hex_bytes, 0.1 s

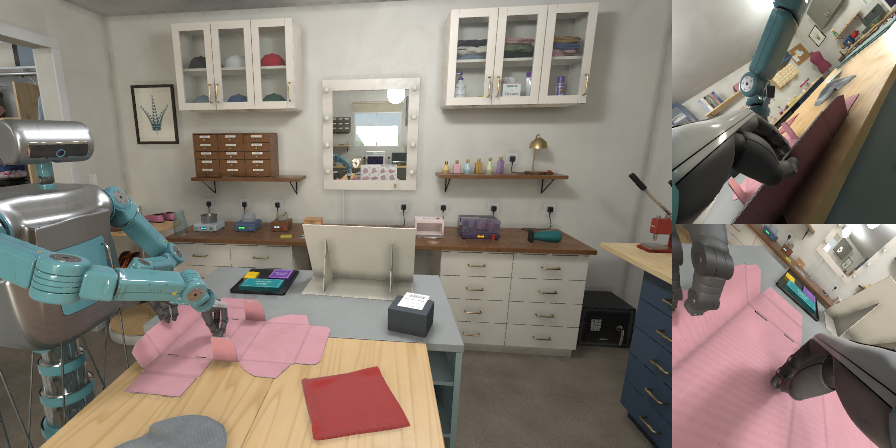R -360 569 1030, 1 100 1, 32 -1 95, 0, tips 14 49 122, 21 46 124, 6 50 124. L -504 527 1039, 43 84 -33, -66 54 52, 5, tips 19 -39 121, 21 -56 122, 4 -62 123. Base. Camera 585, 0 22 97, 100 1 0

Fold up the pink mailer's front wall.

800800800800800800FFF8008008008008008008008008007657BA7F67897ED7C5FFF80081B80E8097EE806800800800800800800
